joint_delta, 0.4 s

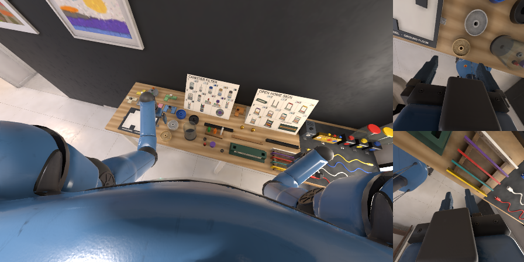R joints 51 13 82 0 -95 -87, 354 -555 167, 0 0 -100, 59 -81 0, 32. L joints 14 19 83 0 -102 -14, 535 330 216, 0 0 -100, 0 -100 0, 94. Torso joints 831. Base. Camera 94 8 987, 46 6 -89, 13 -99 0

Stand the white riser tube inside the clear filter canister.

R492496509496497509500 L506507483503507495500 B508516506
